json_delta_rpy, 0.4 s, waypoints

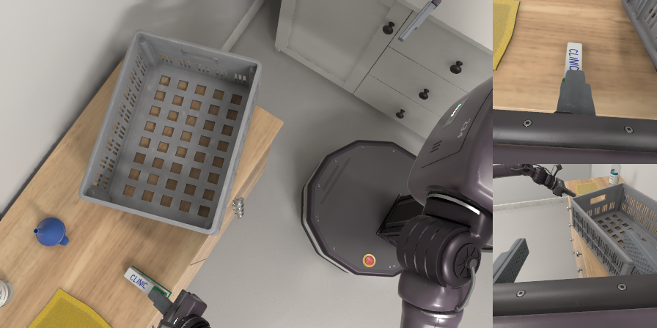R 360 -71 1187, 13 94 -32, 99 -12 3, 110. L 438 588 883, 80 0 -60, 1 -100 0, 0. Camera 337 385 1876, 10 -15 -98, -84 -55 1

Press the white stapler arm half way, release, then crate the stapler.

{"right": {"position": {"x": -0.3, "y": -0.4, "z": -0.1}, "rotation": {"roll": 0.1, "pitch": -0.1, "yaw": 0.0}}, "left": {"position": {"x": 8.4, "y": -0.6, "z": -1.9}, "rotation": {"roll": 0.3, "pitch": -0.2, "yaw": -0.3}, "grip": 0.36}}
